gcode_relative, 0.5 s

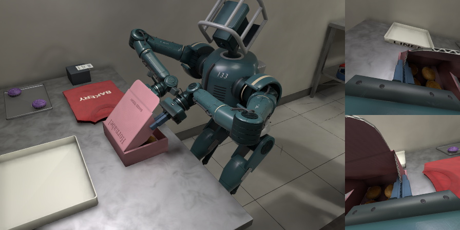R 471 -112 973, 97 1 -22, 2 -100 1, 2. L 468 103 993, 90 0 -44, -1 -100 -3, 2. Base. Camera 818 864 1596, -41 -72 -55, -87 49 1

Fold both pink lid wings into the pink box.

T1 G91 G1 X0.0 Y0.0 Z0.0 A0.0 B0.0 C0.0 S0.0
T2 G91 G1 X-0.7 Y0.3 Z0.7 A0.0 B0.0 C0.0 S18.2
